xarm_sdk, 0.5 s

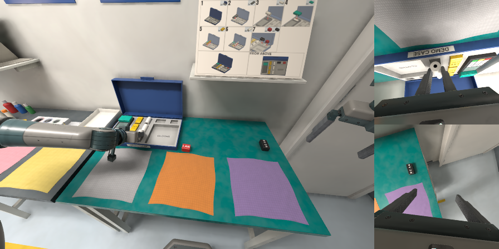R 479 -471 209, 15 -7 -99, -42 -91 0, 128. L 606 326 60, 76 -1 -64, 0 100 0, 28. Base. Head 6 40. Camera 138 8 549, 76 8 -65, 11 -99 0
right.set_servo_cartesian([478.6, -471.2, 209.2, 179.8, -9.7, -25.0])
right.set_gripper_position(850)
left.set_servo_cartesian([606.2, 326.5, 59.9, -179.7, 49.8, -179.9])
left.set_gripper_position(188)
base.move(0.0, 0.0, 0.0)
head.move(6.1, 40.1)

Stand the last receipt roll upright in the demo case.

right.set_servo_cartesian([478.5, -471.0, 209.3, 179.8, -9.6, -25.0])
left.set_servo_cartesian([606.0, 326.8, 51.1, -179.6, 49.9, -179.9])
left.set_gripper_position(122)
base.move(0.1, 0.1, 0.0)
head.move(6.0, 40.0)
